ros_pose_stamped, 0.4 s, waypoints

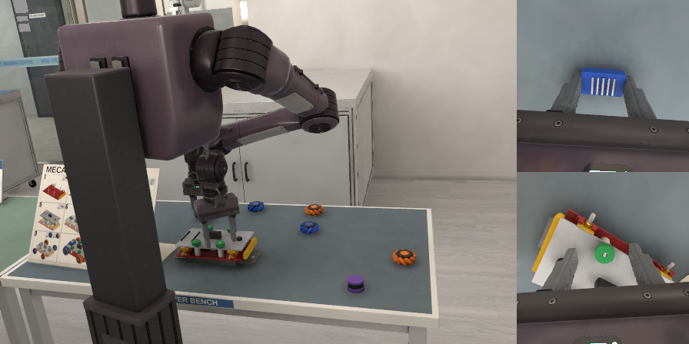R 244 14 882, 0 0 -100, -77 64 0, 62. L 484 255 823, 0 0 -100, -19 98 0, 49. Base. Camera -735 -740 1482, 80 50 -32, 50 -86 -9
right_pose: {position: {x: 0.2443, y: 0.0141, z: 0.8817}, orientation: {x: 0.424, y: -0.905, z: 0.000, w: 0.002}}
right_gripper: {position: 0.0619}
left_pose: {position: {x: 0.4842, y: 0.2545, z: 0.8232}, orientation: {x: 0.093, y: -0.996, z: 0.001, w: 0.000}}
left_gripper: {position: 0.0488}
base: {forward: 0.0000, left: 0.0000, turn_left: 0.000}

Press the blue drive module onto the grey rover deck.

right_pose: {position: {x: 0.2492, y: -0.0523, z: 0.9203}, orientation: {x: 0.427, y: -0.904, z: 0.000, w: 0.000}}
left_pose: {position: {x: 0.4371, y: 0.2286, z: 0.8770}, orientation: {x: -0.074, y: -0.997, z: -0.001, w: -0.002}}
left_gripper: {position: 0.0392}
